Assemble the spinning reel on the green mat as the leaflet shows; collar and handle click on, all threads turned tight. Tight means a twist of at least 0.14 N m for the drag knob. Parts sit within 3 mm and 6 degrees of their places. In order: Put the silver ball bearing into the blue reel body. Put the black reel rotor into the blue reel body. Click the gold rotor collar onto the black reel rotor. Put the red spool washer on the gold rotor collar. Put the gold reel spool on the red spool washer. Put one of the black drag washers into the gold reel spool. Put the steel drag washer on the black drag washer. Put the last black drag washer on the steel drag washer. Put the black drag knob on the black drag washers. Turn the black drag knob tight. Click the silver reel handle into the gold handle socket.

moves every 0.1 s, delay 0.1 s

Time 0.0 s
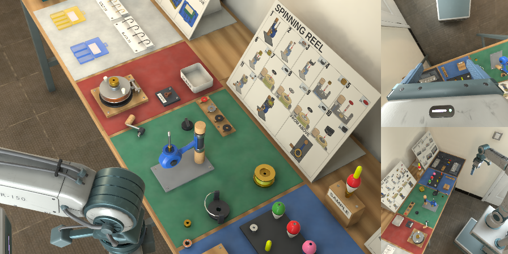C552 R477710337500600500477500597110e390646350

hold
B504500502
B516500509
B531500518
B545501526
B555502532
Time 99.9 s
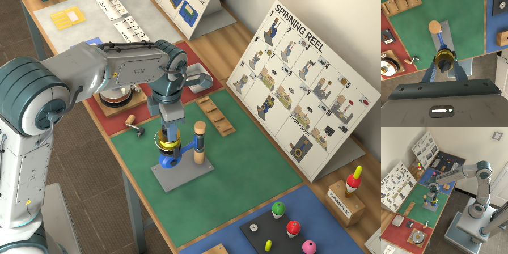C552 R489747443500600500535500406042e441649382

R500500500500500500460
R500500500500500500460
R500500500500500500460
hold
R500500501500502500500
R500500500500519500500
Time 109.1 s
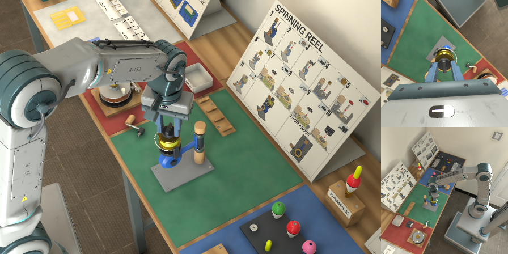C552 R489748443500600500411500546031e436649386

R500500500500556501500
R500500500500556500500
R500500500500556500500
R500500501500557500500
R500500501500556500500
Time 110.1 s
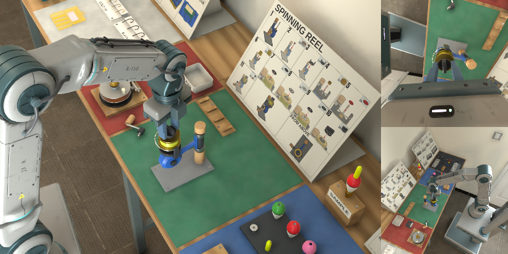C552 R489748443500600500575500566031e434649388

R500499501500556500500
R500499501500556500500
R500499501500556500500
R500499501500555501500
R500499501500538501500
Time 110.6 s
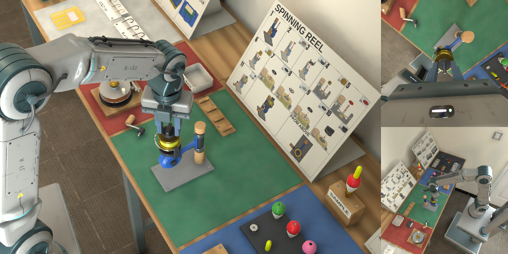C552 R489748443500600500596500471031e432649389

R500499501500516500500
hold
hold
R500499501500500500511
hold
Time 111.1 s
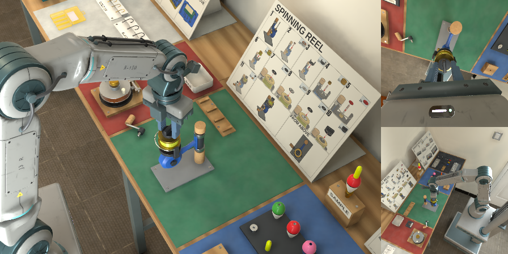C552 R489748443500600500580500441031e432649390

hold
R500500499
R500500499500498500500
R500500499500481500500
R500500500500460500500
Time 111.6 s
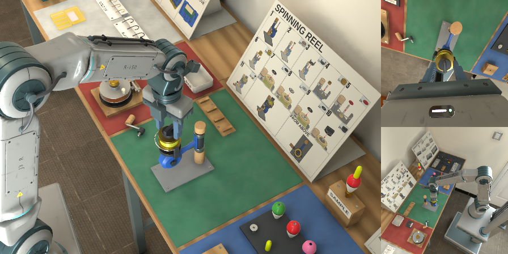C552 R489747443500600500581500441042e432649390

R500500500501447500500
R500500500501444500500
R500500500500444500500
R500500500500444500500
R500500500500444500500
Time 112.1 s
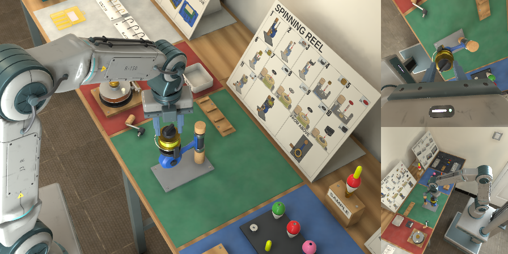C552 R489747443500600501597500525042e433649389

R500500499500444500500
R500500500500444500500
R500500500500444500500
R500500500500444500500
R500500500500444500500
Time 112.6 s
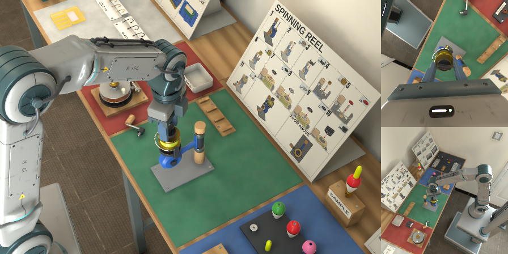C552 R489748443500600500520500598042e435649387

R500500500500444500500
R500500500500444500500
R500500499500444500500
R500500500500444500500
R500500500500444500500
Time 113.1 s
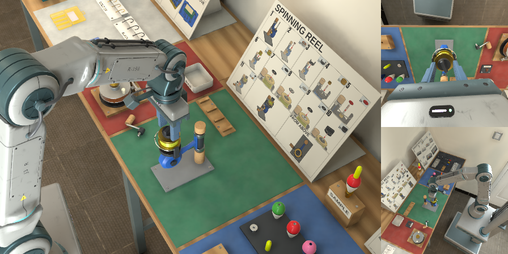C552 R489748443500600500427500568042e436649386

R500499500500444500500
R500500499500444500500
R500500500501444500500
R500500500501444500500
R500500500500444500500
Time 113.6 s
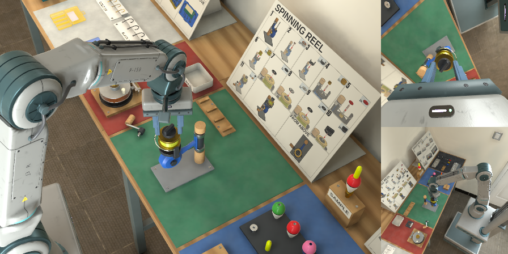C552 R489748443500600500401500484042e437649385

R500500500500444500500
R500500500500444500500
R500500500500444500500
R500500500500444500500
R500499500501444500500
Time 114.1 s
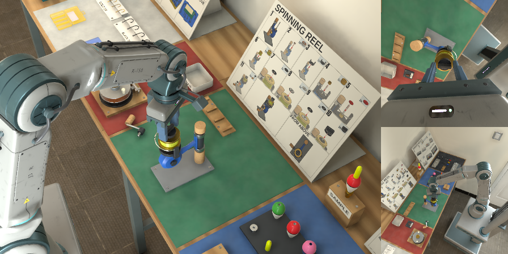C552 R489748443500600500472500404042e440649383

R500499499501446500500
R500500499500463500500
R500500500500484500500
hold
R500500500500500500460
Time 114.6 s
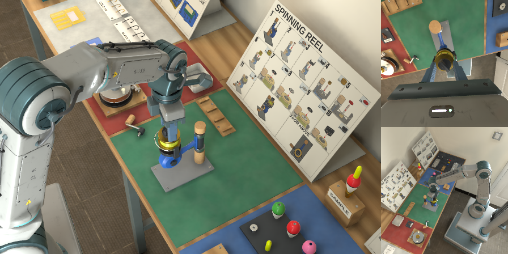C552 R489747443500600500535500406042e441649382

R500500500500500500460
R500500500500500500463
hold
R500500501500502500500
R500500500500518500500
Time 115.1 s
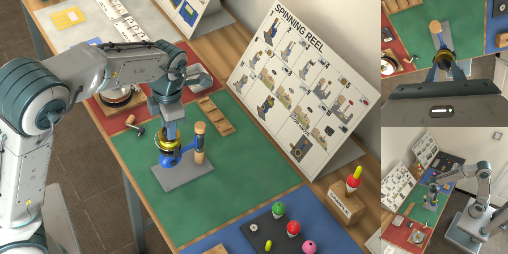C552 R489747443500600500534500406032e441649382

R500500500500538500500
R500500500500550500500
R500500500500553500500
R500500500500554500500
R500500501500554500500
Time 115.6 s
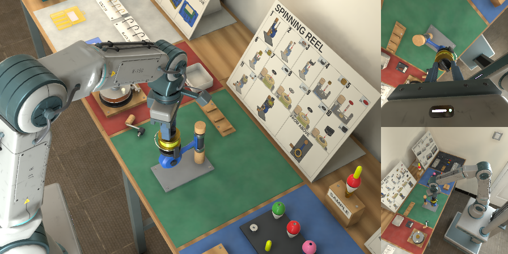C552 R489747443500600500462500407032e439649383

R500500501499554500500
R500500500499553500500
R500500500500553500500
R500500500500554501500
R500500500500554501500
